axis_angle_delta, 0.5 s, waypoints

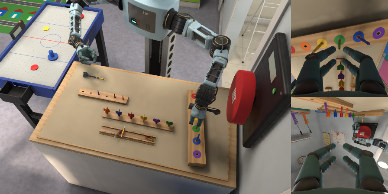R 453 -124 160, 34 94 8, -94 34 0, 15, tips 19 -16 131, 19 16 131, -19 16 131, -19 -16 131. L 448 563 137, 0 -3 -100, 95 32 -1, 16, tips 19 16 131, 19 -16 131, -19 -16 131, -19 16 131. Base. Camera 1066 700 1142, -48 -34 -81, -58 82 0

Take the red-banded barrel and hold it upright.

right position: 0.0 0.0 0.0; gripper: 1.6; thumb: 0.0 0.0 0.0; index: 0.0 0.0 0.0; middle: 0.0 0.0 -0.1; ring: 0.0 0.0 -0.1
left position: -5.6 -14.4 -1.5; rotation: 0.35 0.94 0.01 0.1; gripper: 1.6; thumb: 0.0 0.1 0.0; index: 0.0 0.0 0.0; middle: 0.0 0.1 0.0; ring: 0.0 0.0 0.0
base: 0.0 0.0 0.0
